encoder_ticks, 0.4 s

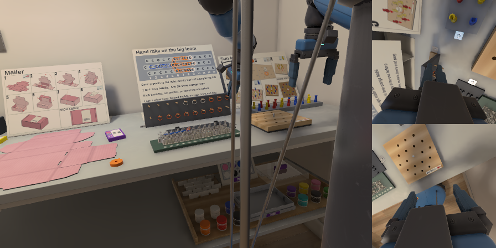R joints -5 -2 119 -1 -109 5, 435 -187 163, 14 0 -99, 0 -100 0, 94. L joints -25 44 34 -22 -63 -41, 691 6 98, 39 18 -90, -87 -24 -43, 12. Torso joints 755. Base. Camera -223 172 250, 96 4 -28, 2 -100 -8
1989,2025,3399,2038,813,2101,94,1758,2545,2439,1802,1336,1581,12,755,0,0,2048

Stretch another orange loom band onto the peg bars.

1989,2024,3398,2038,813,2101,94,1758,2539,2450,1803,1329,1579,12,755,0,0,2048
